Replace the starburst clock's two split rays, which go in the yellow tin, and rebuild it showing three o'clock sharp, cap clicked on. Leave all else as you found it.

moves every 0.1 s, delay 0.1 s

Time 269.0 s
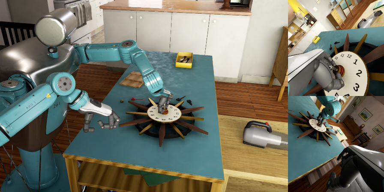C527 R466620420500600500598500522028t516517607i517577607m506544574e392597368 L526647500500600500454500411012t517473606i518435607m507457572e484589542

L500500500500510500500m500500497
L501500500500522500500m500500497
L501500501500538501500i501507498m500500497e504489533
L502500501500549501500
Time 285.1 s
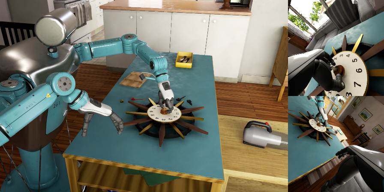C527 R466620420500600500598500522096t515488623i524606624m506606625e392597368 L527646499500600500455500589020t517478606i517428608m506456574e483591584

hold
R505500504t500508501i500497501m500496500 L500493500t500498500i500502500
R511501510500499500500t500514501i500492501m500491500 L500486500t500496499i500504499m500500499
R518501517500498500500t500516501i500489501m500487500 L500479500t500498500i500502500m499500500
R524500522500497500500t500514500i500487500m500487500 L500475501t500495499i501505498m500500499
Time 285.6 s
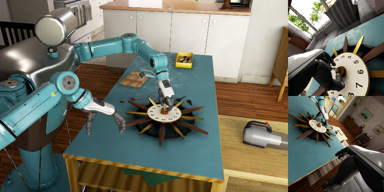C527 R469620423500600500597500522087t515498624i524600626m506600625e396597368 L527642499500600500455500589017t517476606i517431607m506456574e483590584

R531499528500494500500t500514500i500489500m500487500 L504474505500496500500t501490497i502510496m500500497
R536499533500492500500t500514500i500488500m500488500 L508476511500491500500t500501500i500499500m500500501e496485504
R539499535500490500500t500515500i500488500m500488500 L518484523500482500500m500500501e494485509
R539499535500489499500t500512500i500488500m500488500 L526492534500473500500e493488512
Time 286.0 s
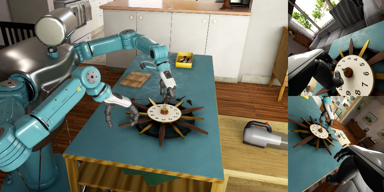C527 R483619435499600500595501532055t515514624i524585625m506584625e414598374 L530632502500600500447500585010t517471605i518435606m506456573e482585585

R537500534500488499500t500509500i500488500m500488500 L531500540500468500500e493493513
R534502531500488499500t500508500i500488500m500488500 L533504542500467500500e494494510
R528506526500490499500t500508500i500488500m500489500 L533509543500466500500
R522509520500492499500t500509500i500487500m500488500 L533512542500466500500
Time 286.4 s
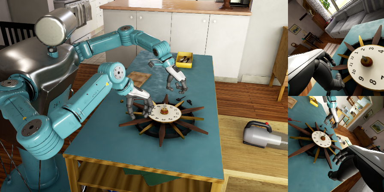C527 R498620449500600500588500547029t515526624i524571626m506570625e432598384 L543632519500600499414500552017t517476606i517431607m506456574e479581590

R514511512500495500500t500504500i500493500m500495500 L532515541501467499500
R507511506500497500500t500505499i499497499m500497499 L531519540501468500500
R502508502t500499500i500497500m500498500 L528523536500471500500
Rt500503500i500496500m500496500 L525526532500474499500e507510489
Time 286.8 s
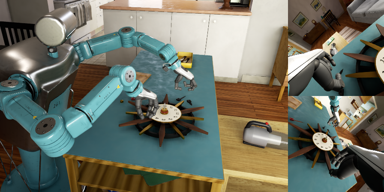C527 R504624453499600500585501553014t515533624i523562625m506562625e438601389 L557639537499600499400499506017t517476606i517431607m506456574e480583589

L519528525501480499500e506510489
Ri500498499m500499499 L513526517501486500500
Rt501511497i499494498m500495498 L507522510500492500500
Rt500501500i500499500m500499500 L503516504
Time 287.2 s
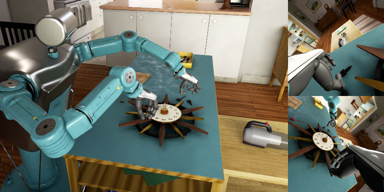C527 R504625453500600500585500553008t515535624i524558625m506559624e438601389 L564650546499600500402499480017t517476606i517431607m506456574e482588585

Rt501508497i499496499m500496499 L501508501
Rt499496501i501503501m500501501
hold
Rt499495502
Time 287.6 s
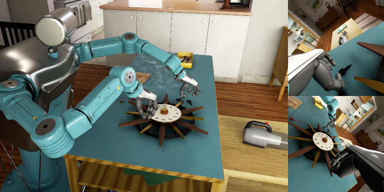C527 R503625453500600500585500553001t516540623i523556625m506556624e438601389 L565653547500600499402500479017t517476606i517431607m506456574e483590585

hold
L500502500
L501504500501499500500
L501507500
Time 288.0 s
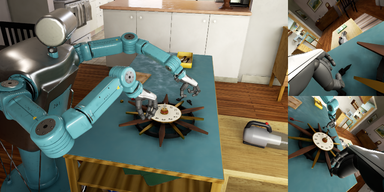C527 R503625453500600500585500553006t515536624i524558625m506557625e438601389 L565654547500600499402500479017t517476606i517431607m506456574e483590585

L501509500
L500511500
L500513500
L500512500
